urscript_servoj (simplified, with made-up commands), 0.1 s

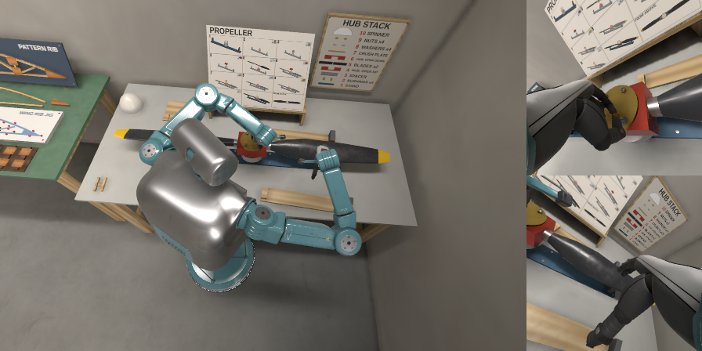R joints 76 69 -38 126 79 -90 35, 451 -289 294, 0 0 -100, 97 26 0, 96, tips 15 -22 118, 21 115 118, 4 117 120. L joints 117 -2 -106 94 90 -106 151, 452 18 191, 0 0 -100, -50 -87 0, 3, tips 18 -34 106, 19 -58 107, 7 -45 63. Torso joints 275. Base. Camera -155 -367 1199, 42 23 -88, 55 -83 4
right: servoj([1.3234, 1.2030, -0.6547, 2.2003, 1.3759, -1.5713, 0.6174])
right: rq_move(0)
right: set_thumb([0.015, -0.022, 0.118])
right: set_index([0.021, 0.115, 0.118])
right: set_middle([0.004, 0.117, 0.120])
left: servoj([2.0395, -0.0277, -1.8463, 1.6484, 1.5671, -1.8442, 2.6375])
left: rq_move(248)
left: set_thumb([0.018, -0.034, 0.106])
left: set_index([0.019, -0.058, 0.107])
left: set_middle([0.007, -0.045, 0.063])
set_torso([0.275])
set_base([0.000, 0.000, 0.0000])

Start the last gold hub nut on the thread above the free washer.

right: servoj([1.3224, 1.2020, -0.6549, 2.2002, 1.3746, -1.5715, 0.6172])
right: set_thumb([0.015, -0.023, 0.118])
left: servoj([2.0237, -0.0293, -1.8562, 1.6478, 1.5522, -1.8355, 2.6430])
left: rq_move(255)
left: set_thumb([0.019, -0.039, 0.103])
left: set_index([0.020, -0.051, 0.104])
set_base([0.000, 0.000, 0.0004])
